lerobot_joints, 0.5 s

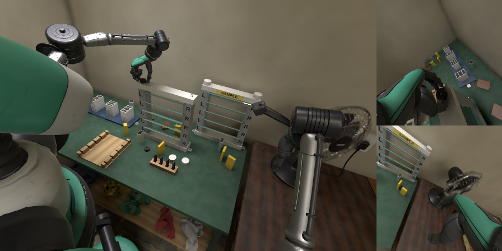R joints 75 31 -34 91 49 -97 18, 599 -174 361, 1 -2 -100, 96 27 1, 66, tips 15 6 125, 23 87 126, 6 87 126, -10 40 66, -21 39 60. L joints 138 53 -134 73 89 -115 133, 477 501 339, 1 -1 -100, 62 -78 1, 34, tips 15 -22 124, 24 -72 125, 7 -72 125, -10 -41 63, -21 -39 58. Torso joints 254. Base. Camera 159 -281 721, 50 61 -62, 82 -57 10
{"right_j1.pos": 74.6, "right_j2.pos": 31.3, "right_j3.pos": -34.4, "right_j4.pos": 91.3, "right_j5.pos": 49.4, "right_j6.pos": -97.2, "right_j7.pos": 18.1, "right_grip.pos": 68, "right_thumb_x.pos": 15.4, "right_thumb_y.pos": 6.4, "right_thumb_z.pos": 124.6, "right_index_x.pos": 23.5, "right_index_y.pos": 86.8, "right_index_z.pos": 125.7, "right_middle_x.pos": 6.0, "right_middle_y.pos": 87.0, "right_middle_z.pos": 125.8, "right_ring_x.pos": -9.7, "right_ring_y.pos": 40.1, "right_ring_z.pos": 66.1, "right_little_x.pos": -21.0, "right_little_y.pos": 39.0, "right_little_z.pos": 59.7, "left_j1.pos": 137.6, "left_j2.pos": 53.4, "left_j3.pos": -134.1, "left_j4.pos": 73.0, "left_j5.pos": 89.2, "left_j6.pos": -115.0, "left_j7.pos": 133.1, "left_grip.pos": 36, "left_thumb_x.pos": 14.6, "left_thumb_y.pos": -22.4, "left_thumb_z.pos": 124.2, "left_index_x.pos": 23.8, "left_index_y.pos": -71.7, "left_index_z.pos": 125.4, "left_middle_x.pos": 6.6, "left_middle_y.pos": -71.7, "left_middle_z.pos": 124.8, "left_ring_x.pos": -9.8, "left_ring_y.pos": -41.0, "left_ring_z.pos": 63.2, "left_little_x.pos": -21.2, "left_little_y.pos": -38.8, "left_little_z.pos": 58.1, "t1.pos": 254.3, "forward.pos": 0.0, "left.pos": 0.0, "turn_left.pos": 0.0}

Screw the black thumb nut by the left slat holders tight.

{"right_j1.pos": 74.6, "right_j2.pos": 31.3, "right_j3.pos": -34.4, "right_j4.pos": 91.4, "right_j5.pos": 49.4, "right_j6.pos": -97.3, "right_j7.pos": 18.2, "right_grip.pos": 68, "right_thumb_x.pos": 15.4, "right_thumb_y.pos": 6.5, "right_thumb_z.pos": 124.6, "right_index_x.pos": 23.9, "right_index_y.pos": 87.0, "right_index_z.pos": 125.7, "right_middle_x.pos": 6.4, "right_middle_y.pos": 87.3, "right_middle_z.pos": 125.8, "right_ring_x.pos": -9.8, "right_ring_y.pos": 40.2, "right_ring_z.pos": 65.4, "right_little_x.pos": -20.8, "right_little_y.pos": 39.0, "right_little_z.pos": 59.8, "left_j1.pos": 138.9, "left_j2.pos": 55.2, "left_j3.pos": -134.0, "left_j4.pos": 76.4, "left_j5.pos": 86.7, "left_j6.pos": -113.7, "left_j7.pos": 129.9, "left_grip.pos": 26, "left_thumb_x.pos": 14.6, "left_thumb_y.pos": -27.4, "left_thumb_z.pos": 124.2, "left_index_x.pos": 23.8, "left_index_y.pos": -65.9, "left_index_z.pos": 125.4, "left_middle_x.pos": 6.6, "left_middle_y.pos": -67.7, "left_middle_z.pos": 124.8, "left_ring_x.pos": -9.8, "left_ring_y.pos": -40.0, "left_ring_z.pos": 66.2, "left_little_x.pos": -21.5, "left_little_y.pos": -38.8, "left_little_z.pos": 59.7, "t1.pos": 254.4, "forward.pos": 0.2, "left.pos": -0.1, "turn_left.pos": 0.0}
